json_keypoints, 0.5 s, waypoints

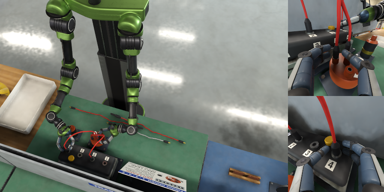R 664 -53 173, 81 44 -39, 48 -88 -1, 33, tips 0 -26 145, 12 24 147, -12 24 147. L 517 117 129, 76 -64 -13, -65 -76 -2, 28, tips 0 23 145, 12 -21 146, -12 -22 147. Base. Camera 1087 631 1852, -50 -16 -85, -31 95 0
{"right": {"points": [567.3, -106.1, 219.6, 651.7, -29.8, 173.5, 676.8, -76.0, 172.9], "thumb": [0.0, -25.7, 145.3], "index": [11.5, 24.2, 146.8], "middle": [-11.5, 23.7, 146.7]}, "left": {"points": [425.9, 194.6, 143.8, 501.2, 99.4, 128.3, 532.0, 135.5, 129.1], "thumb": [0.0, 23.3, 145.4], "index": [11.5, -21.0, 146.4], "middle": [-11.5, -21.7, 146.6]}, "base": [0.0, 0.0, 0.000]}

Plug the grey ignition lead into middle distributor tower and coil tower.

{"right": {"points": [530.2, -116.8, 237.9, 609.8, -41.2, 182.6, 637.4, -86.3, 186.0], "thumb": [0.0, -26.0, 144.9], "index": [11.5, 24.5, 146.7], "middle": [-11.5, 23.8, 146.4]}, "left": {"points": [394.3, 229.8, 156.5, 468.2, 136.8, 127.4, 499.6, 172.4, 132.3], "thumb": [0.0, 23.1, 145.7], "index": [11.5, -21.3, 146.4], "middle": [-11.5, -22.0, 146.5]}, "base": [-0.2, 0.1, 0.000]}
